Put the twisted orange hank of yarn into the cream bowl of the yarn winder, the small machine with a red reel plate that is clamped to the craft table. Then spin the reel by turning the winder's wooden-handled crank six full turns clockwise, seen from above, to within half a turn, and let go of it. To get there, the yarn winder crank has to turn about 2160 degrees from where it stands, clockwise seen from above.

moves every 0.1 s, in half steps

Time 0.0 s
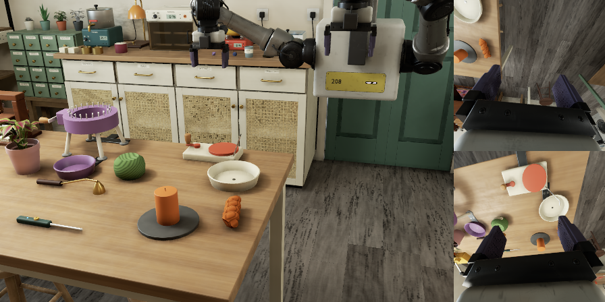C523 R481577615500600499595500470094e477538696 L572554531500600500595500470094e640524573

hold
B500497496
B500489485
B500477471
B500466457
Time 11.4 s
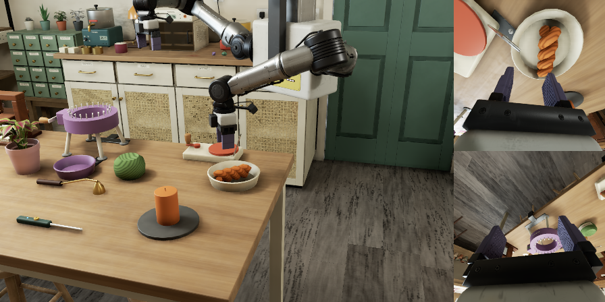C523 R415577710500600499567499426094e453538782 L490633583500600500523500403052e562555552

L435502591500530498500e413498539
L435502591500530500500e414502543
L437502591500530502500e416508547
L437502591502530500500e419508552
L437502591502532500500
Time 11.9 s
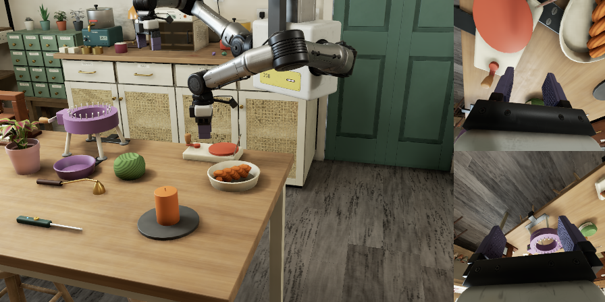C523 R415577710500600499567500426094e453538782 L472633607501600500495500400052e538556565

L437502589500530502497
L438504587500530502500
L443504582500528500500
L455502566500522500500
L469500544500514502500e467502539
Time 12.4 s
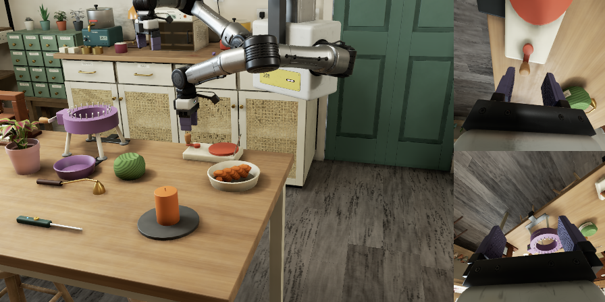C523 R415576710500600499567500426094e454538782 L458634628500600500471500404049e521561581

L484502522
L497500506500502500500
L502500500
hold
L500504500
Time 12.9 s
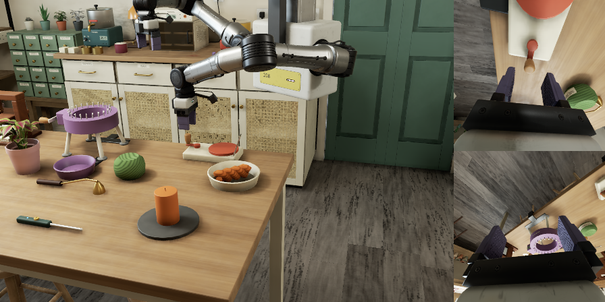C523 R415577710500600499567499426094e453538782 L457634630500600500469500405049e518561583

L498518500
L498534500
L498546500
L498548500500500502469
L500544500
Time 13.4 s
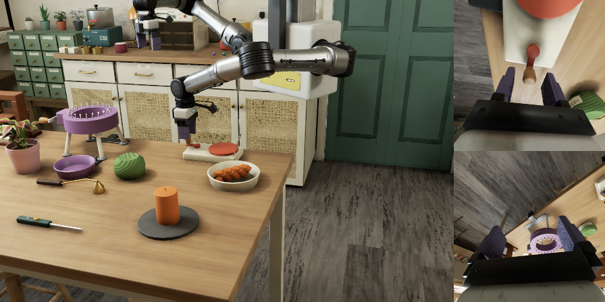C523 R415577710500600499567499426094e453538782 L456644630500600500469500405049e517567584

L500536500
L500522500
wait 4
L500498500500500500493
L500498500500500500504
hold
hold
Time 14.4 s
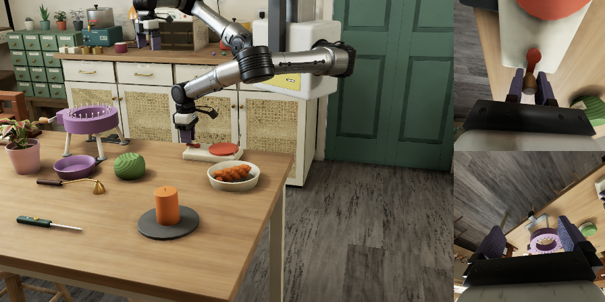C523 R415577710500600499567499426094e453538782 L456648630499600500469500405023e516570584

hold
hold
L500498498
L500496498
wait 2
L506496515
L515496531
L540496543
L563498536e509476491
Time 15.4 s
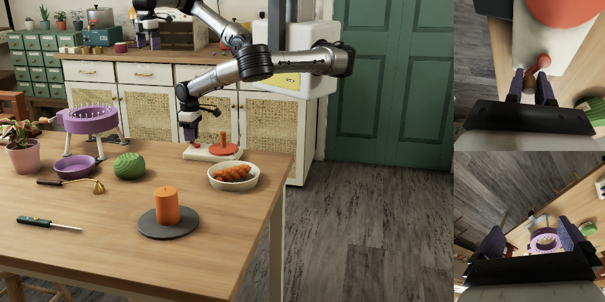C523 R415576710500600499567500426094e453538782 L461648635499600500468500405023e516569584

L580500506e527472470
L586500469e544472450
L563500433
L528500413
L481500414
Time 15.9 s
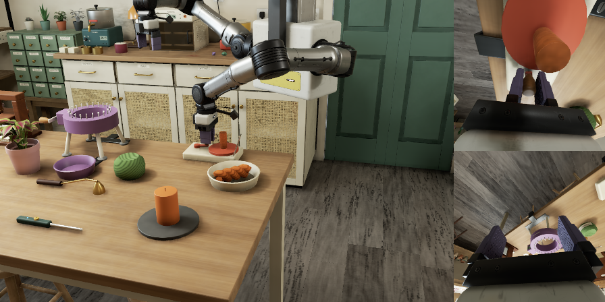C523 R416577711500600499567499426094e454538782 L475648624500600501467500406023e526564573

L438500432
L411498476500496500504
L404498519
L424498557500498502504
L455498578e452500563
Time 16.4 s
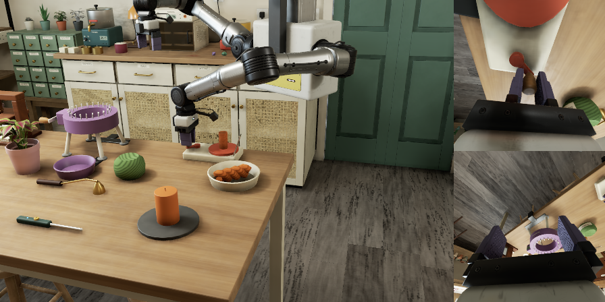C523 R416577710500600499567499426094e453538782 L456648625500600500468500405023e519570580

L501498585
L544498578
L584498544
L597500501
L582502454
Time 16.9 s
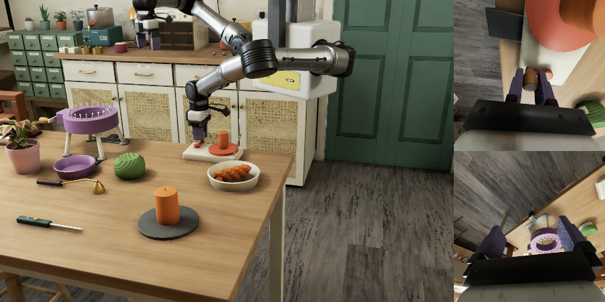C523 R415576710500600499567500426094e453538782 L469647634498600500468499405023e519565582

L558502426
L517502416
L476502419e522506475
L434500443e489514508
L408500479e462520537
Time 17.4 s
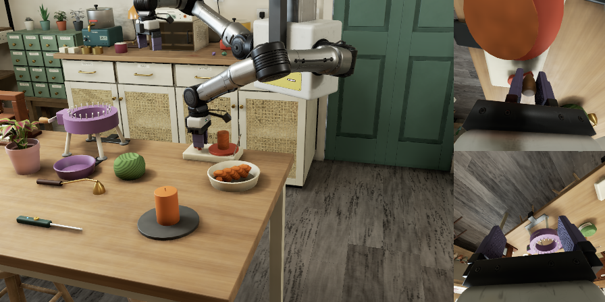C523 R416577710500600499567499426094e453538782 L466648618500600500468500405023e526566573

L409500528
L429498564
L471498582
L513498585
L557500566500498500500
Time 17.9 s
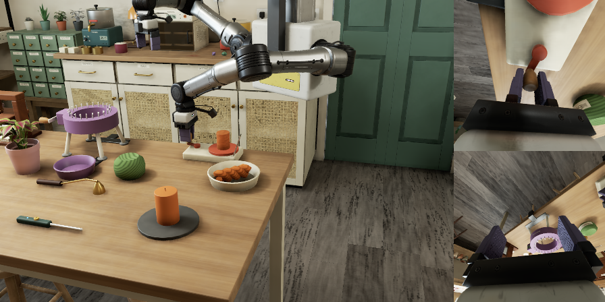C523 R415576710500600499567500426094e453538782 L457648634499600500468500405023e515569586

L590500532
L596502485e540470454
L583502446e552474441
L544502424e551486443
L507502416e539500458
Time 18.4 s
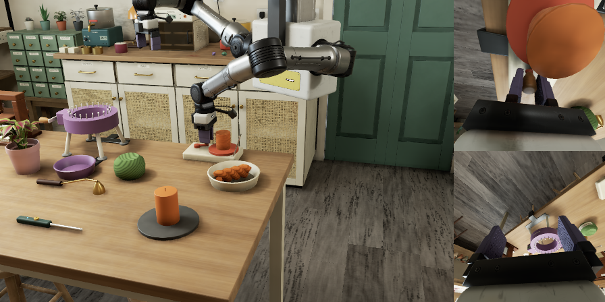C523 R415576711500600499567499426094e453538783 L474648626500600501468501405023e525563575

L461502427e513512484
L423500449e484522512
L406500495e457524542
L411498539
L442498570
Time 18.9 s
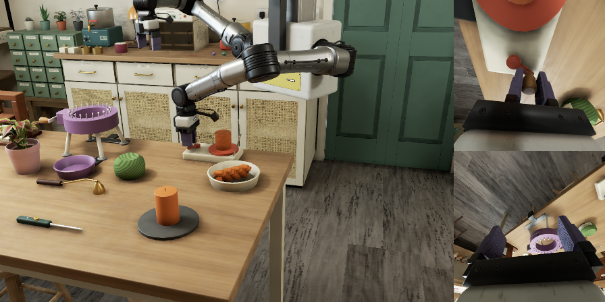C523 R416577710500600499567499426094e453538782 L457648623500600499468499405023e520568580

L480498586
L525498583
L567500563
L594500519e527464472
L595502474
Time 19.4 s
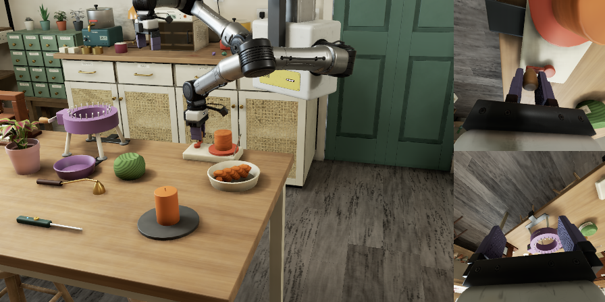C523 R415576710500600499567499426094e453538782 L468648635499600500468500405023e517565584

L568502438
L539502421
L495502418
L455500428
L419500463
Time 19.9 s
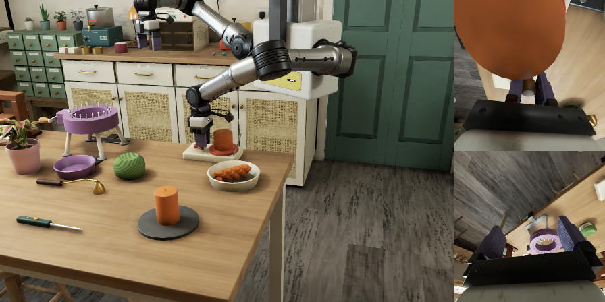C523 R416577710500600499567499426094e454538782 L469648618500600500468501405024e527564573

L402500507e452522549
L419498550
L446498574
L488498579
L529498575
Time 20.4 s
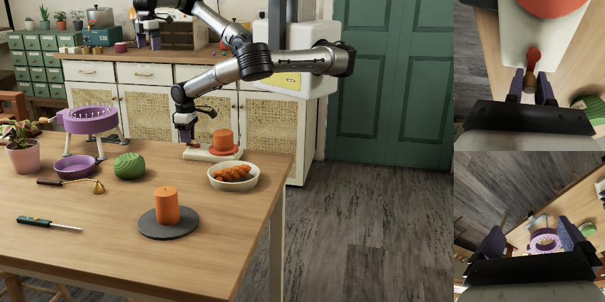C523 R415576710500600499567500426094e453538782 L457648632500600500468500405023e516568585

L569500551
L595500515e529466468
L590502466e544468450
L567502432e554480440
L525502417e544496450
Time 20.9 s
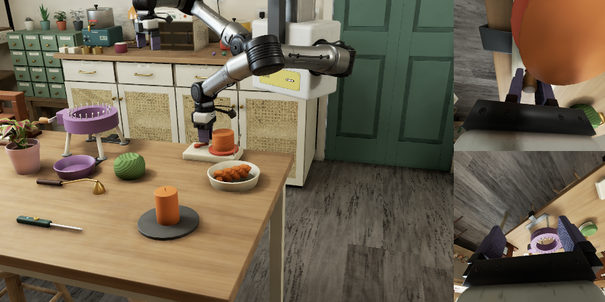C523 R415576711500600499567500426094e453538783 L474648628498600500468500405023e523562577

L487502415
L441500436
L411500472
L406500520
L420500556
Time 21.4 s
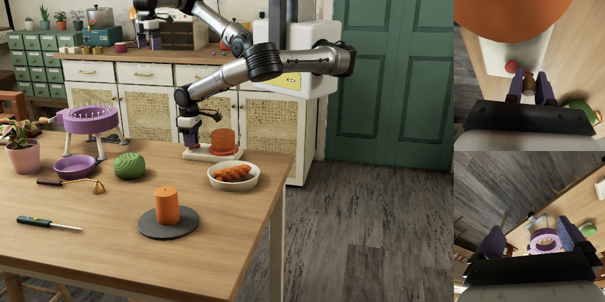C523 R416577710500600499567499426094e453538782 L459648622501600500468500405024e521567578

L459498579
L499498583e471490544
L545500572
L582500547
L595500499
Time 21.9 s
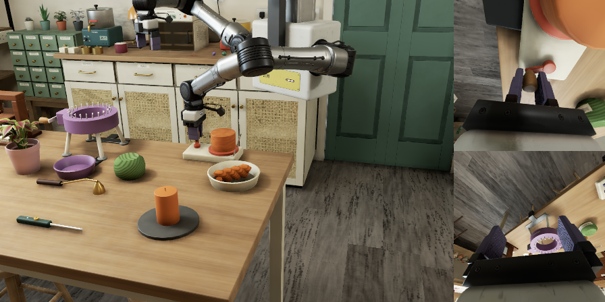C523 R415576710500600499567500426094e453538782 L466648636499600500468499405023e516564585

L588502455
L552502425
L518502414e542496454
L470500422
L432500441
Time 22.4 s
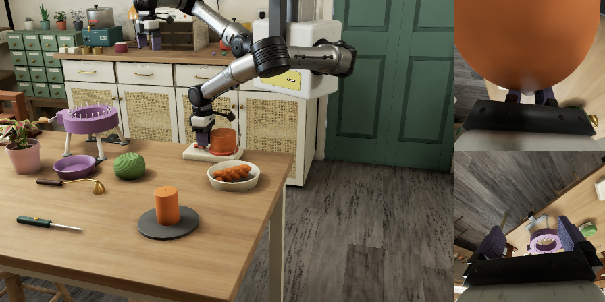C523 R416577710500600499567499426094e453538782 L471648619500600500468500405023e526562574

L416500481
L417500515
L440498533
L464498533500498502527
L478498523
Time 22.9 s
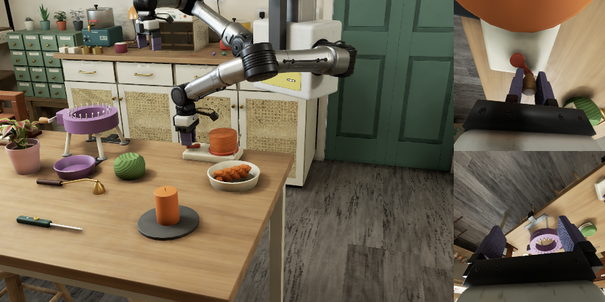C523 R416577710500600499567499426094e453538782 L457648624500600500468500405023e518567582

hold
hold
hold
L500502500500498500500
hold
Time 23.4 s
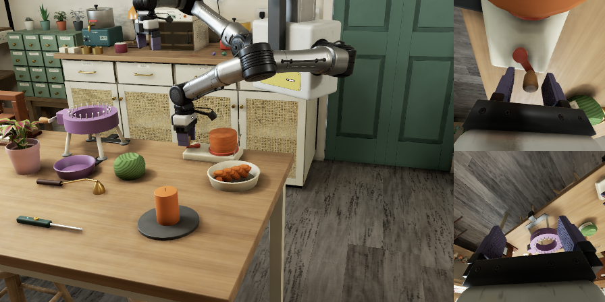C523 R415577710500600499567499426094e453538782 L456648625500600500469500405050e517568583

hold
hold
hold
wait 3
L500502500
hold
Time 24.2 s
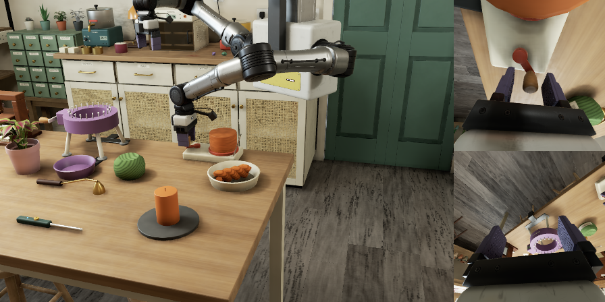C523 R415577710500600499567499426094e453538782 L456648625500600500469500405050e518568583

hold
hold
L500482500
L500460500500500500508e506472499
L500434500e510454500
L504418501500500500533
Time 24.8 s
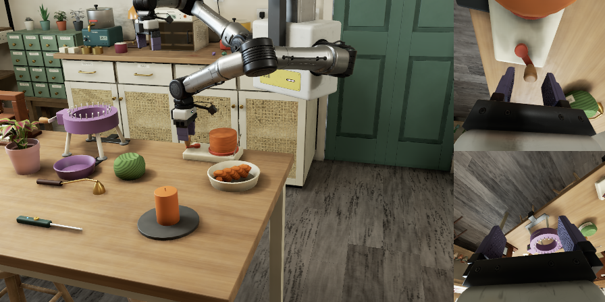C523 R415577710500600499567499426094e453538782 L456640625500600500469500405053e519562582

L520420511
L537434522500500500532
L541456525
L533476519
L519490511
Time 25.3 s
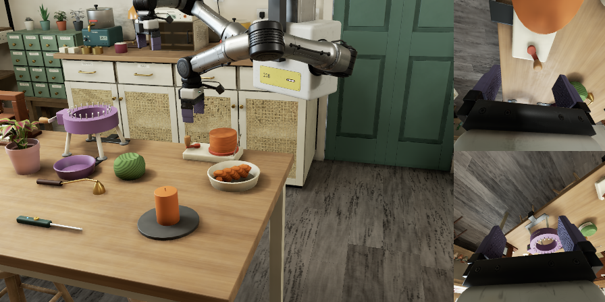C523 R415577710500600499567499426094e453538782 L464625629499600500469500405094e524551580

hold
hold
hold
hold
hold
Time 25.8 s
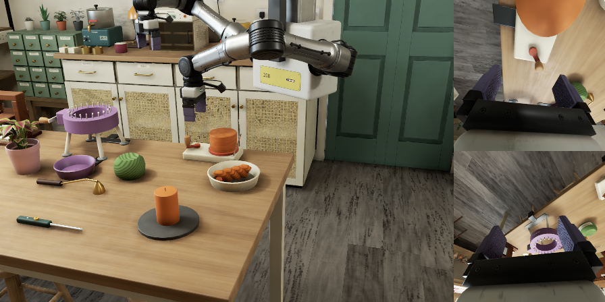C523 R415577710500600499567499426094e453538782 L465624630499600500469500405094e524551580

hold
hold
hold
hold
hold
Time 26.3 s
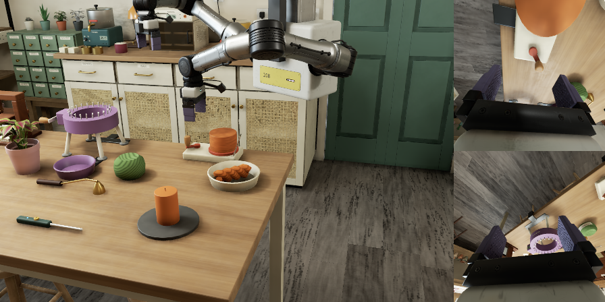C523 R415577710500600499567499426094e453538782 L465624630499600500469500405094e524551580

done
